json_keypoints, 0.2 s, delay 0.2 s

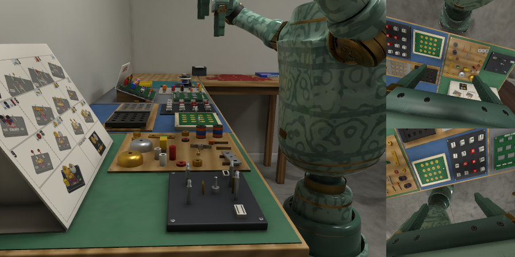R 332 -246 302, 0 0 -100, 0 -100 0, 110. L 412 10 345, 0 0 -100, 0 100 0, 110. Base. Camera 488 893 266, -6 -96 -27, -100 6 1
{"right": {"points": [331.8, -245.7, 422.2, 331.7, -180.6, 302.3, 331.6, -310.6, 302.2]}, "left": {"points": [412.3, 9.7, 464.8, 412.0, 74.8, 344.9, 412.2, -55.2, 344.8]}, "base": [0.0, 0.0, 0.000]}

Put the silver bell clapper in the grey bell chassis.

{"right": {"points": [331.6, -245.0, 422.4, 331.6, -180.0, 302.4, 331.6, -310.0, 302.4]}, "left": {"points": [412.8, 16.5, 451.9, 403.0, 60.4, 331.9, 422.1, -27.5, 331.9]}, "base": [-0.1, 0.2, 0.001]}
